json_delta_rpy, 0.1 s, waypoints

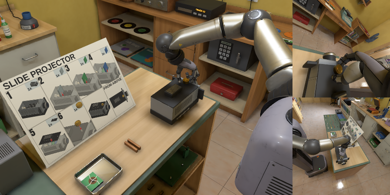R 450 -355 918, 0 0 -100, -71 -70 0, 35, tips 12 15 104, 20 63 105, 6 63 105, -8 34 55. Base. Camera 101 423 1483, 45 -65 -62, -82 -57 0

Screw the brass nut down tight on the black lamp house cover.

{"arm": {"position": {"x": 0.2, "y": 1.2, "z": 0.1}, "rotation": {"roll": 0.2, "pitch": -0.2, "yaw": 62.0}, "thumb": {"thumb_x": 0.2, "thumb_y": 0.2, "thumb_z": 0.0}, "index": {"index_x": 0.0, "index_y": 0.1, "index_z": 0.0}, "middle": {"middle_x": 0.0, "middle_y": -0.1, "middle_z": 0.0}, "ring": {"ring_x": 0.0, "ring_y": -0.7, "ring_z": -0.3}}, "base": {"forward": 0.4, "left": -0.2, "turn_left": 0.0}}
